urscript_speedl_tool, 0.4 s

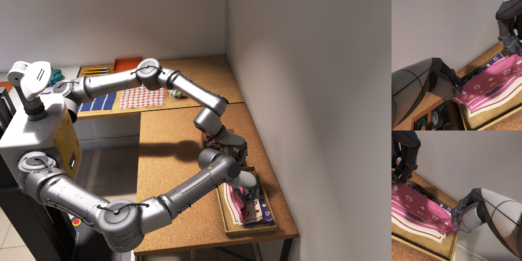R 138 897 733, 2 100 0, 100 -2 9, 0, tips 18 46 132, 25 61 134, 6 62 134, -11 59 131. L 126 894 907, 2 100 0, -100 2 -9, 0, tips 18 -47 133, 25 -60 135, 6 -58 134, -11 -54 131. Base. Camera 1805, -2 63 78, 100 4 0

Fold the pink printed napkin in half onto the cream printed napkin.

speedl(in_tool([0.000, -0.003, -0.005, 0.00, 0.00, 0.00]), a=5) # right
rq_move(255) # right
set_thumb([0.000, 0.000, 0.000]) # right
set_index([0.000, 0.000, 0.000]) # right
set_middle([0.000, 0.000, 0.000]) # right
set_ring([0.000, 0.000, 0.000]) # right
speedl(in_tool([0.001, 0.005, -0.002, 0.00, 0.00, 0.00]), a=5) # left
rq_move(255) # left
set_thumb([0.000, 0.000, 0.000]) # left
set_index([0.000, 0.000, 0.000]) # left
set_middle([0.000, 0.000, 0.000]) # left
set_ring([0.000, 0.000, 0.000]) # left
set_base([0.000, 0.000, 0.000])
